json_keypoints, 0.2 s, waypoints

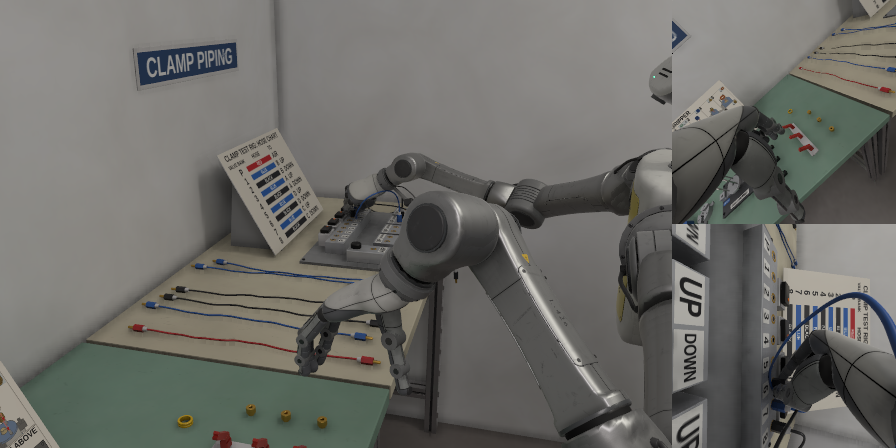R 869 -446 918, 51 -50 -70, 71 71 1, 0, tips 17 40 134, 17 63 135, 7 49 67, -12 46 60. L 402 530 1052, 0 0 -100, -100 0 0, 104, tips 9 10 133, 25 -112 135, 7 -113 135, -11 -113 131. Base. Camera 120 1146 1469, 43 -85 -32, -89 -45 -1
{"right": {"points": [807.1, -386.5, 1001.7, 861.6, -453.3, 917.6, 875.7, -439.2, 917.9], "thumb": [16.9, 40.3, 133.6], "index": [17.4, 62.5, 134.6], "middle": [7.2, 49.0, 67.3], "ring": [-11.6, 46.5, 60.2]}, "left": {"points": [401.7, 529.8, 1171.7, 339.7, 529.5, 1051.8, 463.4, 529.5, 1051.7], "thumb": [8.8, 9.9, 133.1], "index": [24.9, -112.4, 134.9], "middle": [6.5, -112.6, 135.3], "ring": [-11.3, -113.2, 131.3]}, "base": [0.0, 0.0, 0.000]}

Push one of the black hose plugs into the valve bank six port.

{"right": {"points": [808.5, -387.0, 999.4, 862.0, -453.8, 914.6, 876.2, -439.6, 914.8], "thumb": [20.9, 75.3, 115.6], "index": [23.8, 29.5, 116.6], "middle": [7.1, 49.0, 67.6], "ring": [-11.1, 47.1, 59.5]}, "left": {"points": [402.8, 528.2, 1172.2, 340.7, 528.1, 1052.3, 464.4, 528.1, 1052.1]}, "base": [-0.4, 0.2, 0.000]}
